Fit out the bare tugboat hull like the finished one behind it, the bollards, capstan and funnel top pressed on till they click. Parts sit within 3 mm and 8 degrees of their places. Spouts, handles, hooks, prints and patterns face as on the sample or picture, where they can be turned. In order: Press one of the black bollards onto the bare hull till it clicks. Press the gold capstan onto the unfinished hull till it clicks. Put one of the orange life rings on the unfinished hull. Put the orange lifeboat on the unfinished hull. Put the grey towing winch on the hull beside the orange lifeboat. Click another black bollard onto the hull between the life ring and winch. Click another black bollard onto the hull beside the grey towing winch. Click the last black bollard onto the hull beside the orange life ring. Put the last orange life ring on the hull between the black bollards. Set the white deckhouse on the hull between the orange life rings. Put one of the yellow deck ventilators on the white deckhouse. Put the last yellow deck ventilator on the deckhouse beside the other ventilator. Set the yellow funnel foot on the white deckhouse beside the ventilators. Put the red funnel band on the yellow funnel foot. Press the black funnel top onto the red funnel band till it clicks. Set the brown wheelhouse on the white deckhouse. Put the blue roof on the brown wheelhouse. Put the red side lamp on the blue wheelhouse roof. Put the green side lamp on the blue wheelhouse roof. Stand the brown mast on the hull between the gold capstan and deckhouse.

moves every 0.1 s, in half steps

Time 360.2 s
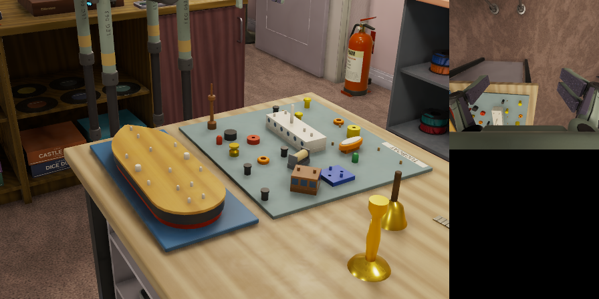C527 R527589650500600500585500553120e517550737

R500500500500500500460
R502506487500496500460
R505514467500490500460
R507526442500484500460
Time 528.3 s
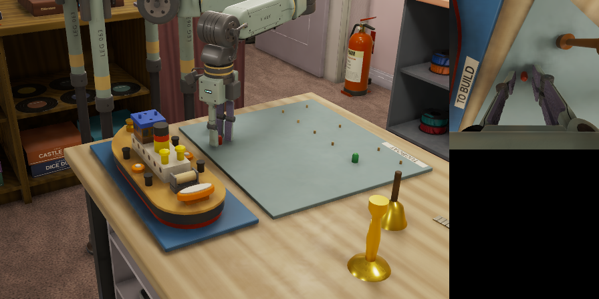C527 R500638537500600500552500585031e549574613

R500500500500500500475
hold
hold
hold
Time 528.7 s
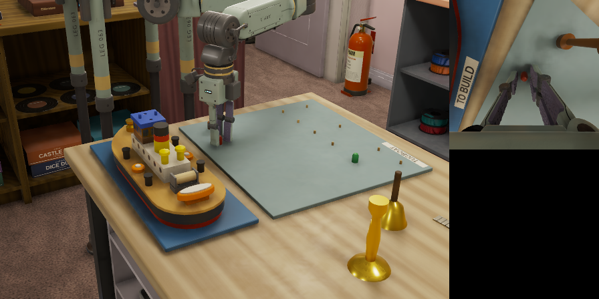C527 R500638537500600500552500585019e549575613

hold
hold
hold
hold
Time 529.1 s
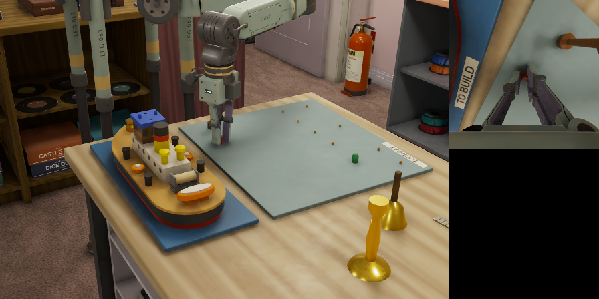C527 R500638537500600500552500585012e549575613

R500498500
R498482499500498500500
R495460497
R483436486500494500500
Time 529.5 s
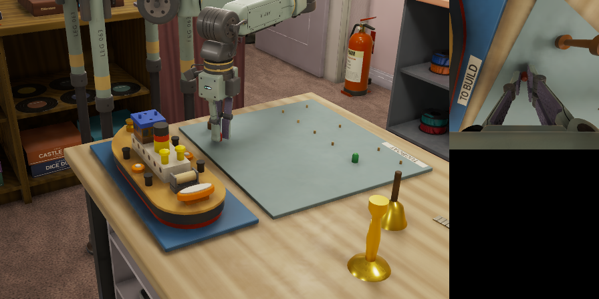C527 R499634537500600500552500586011e549573613

R470420473500488500500
R454418461500482500500
R442422453500478500500
R434430447500476500500
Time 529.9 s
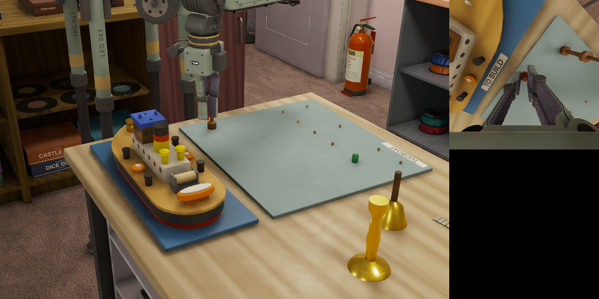C527 R491618530500600500541500591011e545563602

R430434443500474500500
R427440440500472500500
R426446438500470500500
R426454438499470502500
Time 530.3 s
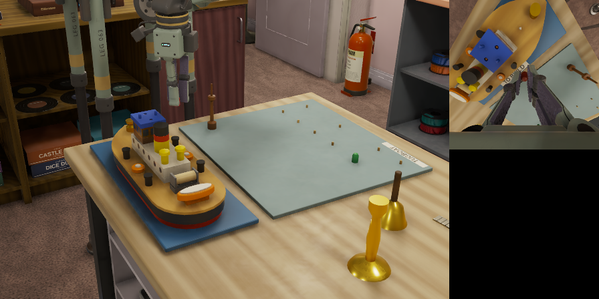C527 R476605518501600500523499597011e536553585

R423460438499470502500
R434478447500476500500
R449496457498482499500
R471514474497488501500
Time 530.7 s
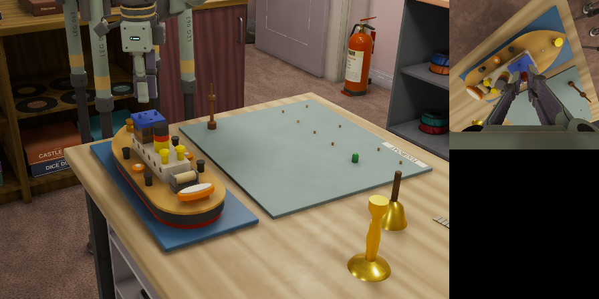C527 R462600507501600501505499600011e525548571

R486524489
R497522498
R500512500500500500500
hold
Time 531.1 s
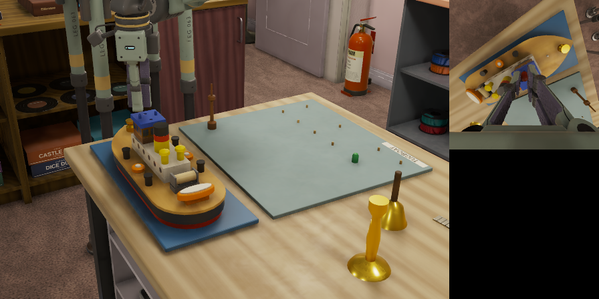C527 R460604506500600500503500600011e524550570

hold
hold
R500502500
R500506500
R500510500
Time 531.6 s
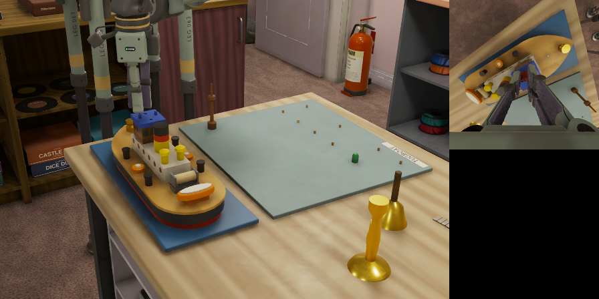C527 R461604506500600500503500600011e524550570

R500512500
R500512500
R500510500
R502510501
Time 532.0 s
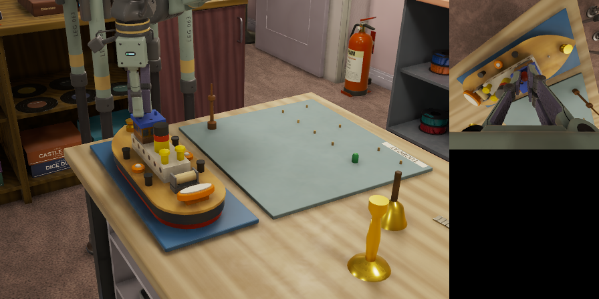C527 R460607506500600500503500600011e524551569

R502510501
R500508500
hold
hold
R500502500500500500513
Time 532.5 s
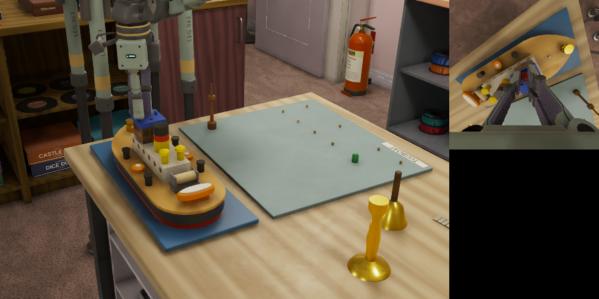C527 R461608506500600500503500600011e525551569

hold
hold
hold
R500500500
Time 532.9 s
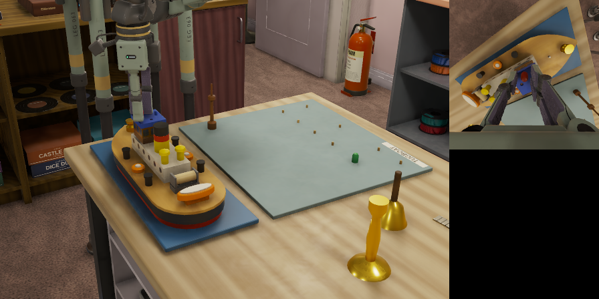C527 R461608506500600500503500600025e525551569

hold
R503494499
R504480501
R518468502
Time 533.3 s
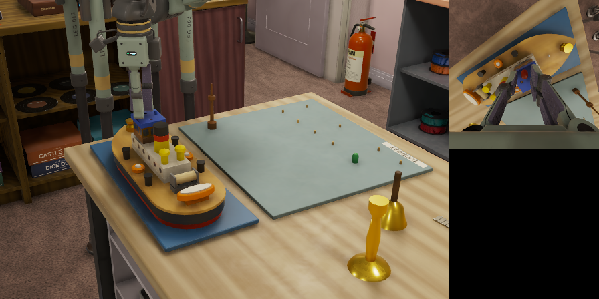C527 R461605506500600500503500600025e525551570

R547472504500498500500
R578482505500496500506
R602494509502496501500
R614502512502496501500
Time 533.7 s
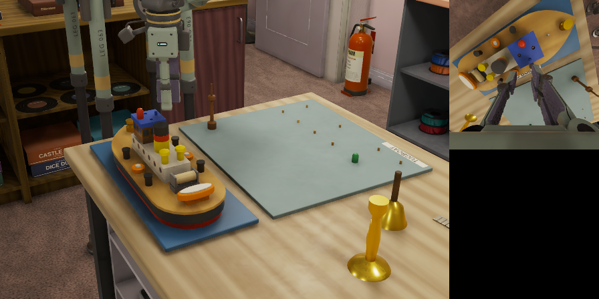C527 R478602507500600500500500600031e530550578

R618508513500496500500
R619512511
R617514511501496498500
R618516513501496498500
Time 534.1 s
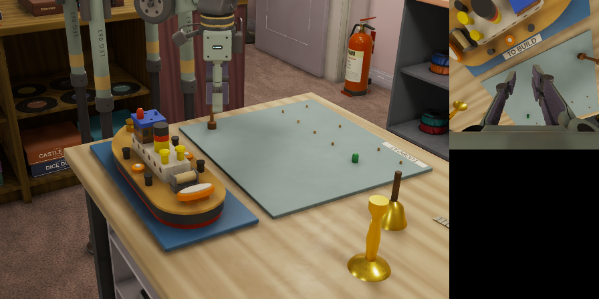C527 R502605509500600500498500600031e539554590

R617518511500496500500
R619520511500496500500
R615522510499496497500
R612524511499496497500
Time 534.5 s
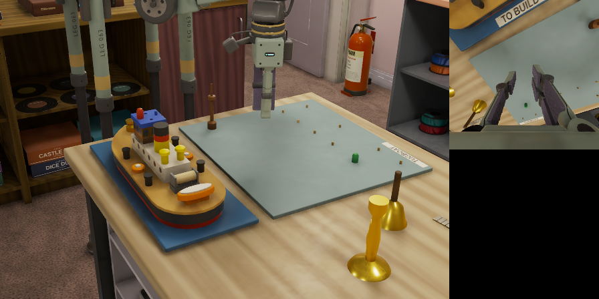C527 R526609512500600500495500600031e543558599

R615526510
R617528511500496500500
R613532509500496500500
R614536512501496498500
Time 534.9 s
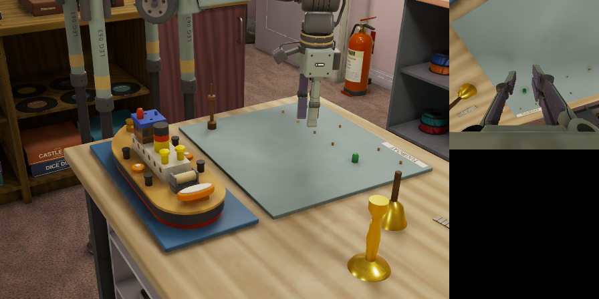C527 R550615514499600500492500600031e546562603

R612542511499496497500
R602546509498496499500
R591554507498496499500
R571558505
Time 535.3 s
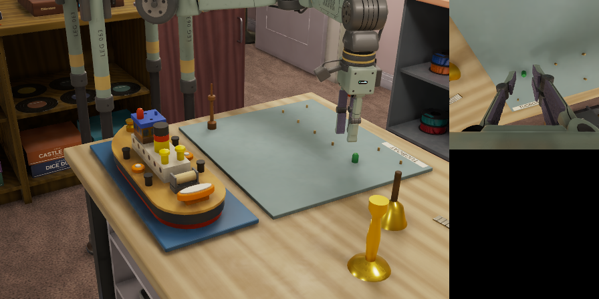C527 R570625516499600500490500599031e547568603

R538550503
R514538500
R501518498
hold
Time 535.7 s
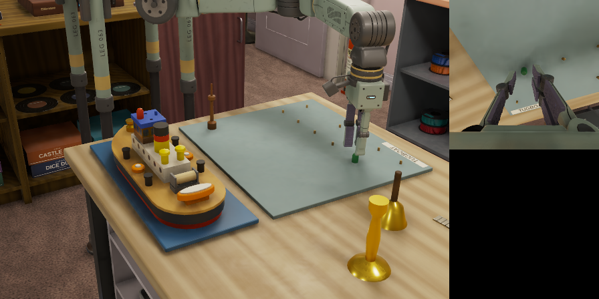C527 R574632516500600500490500599031e547572602

hold
R498514499
R497528498
R498534499
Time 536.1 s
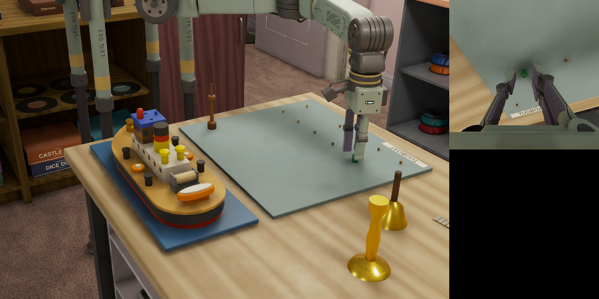C527 R573635516500600500490500599031e547574602

R498526499
R500514500
hold
hold
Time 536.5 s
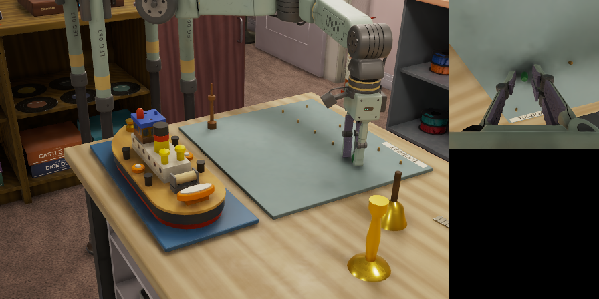C527 R573638516500600500490500599031e547575602

R500500500500500500476
hold
hold
hold
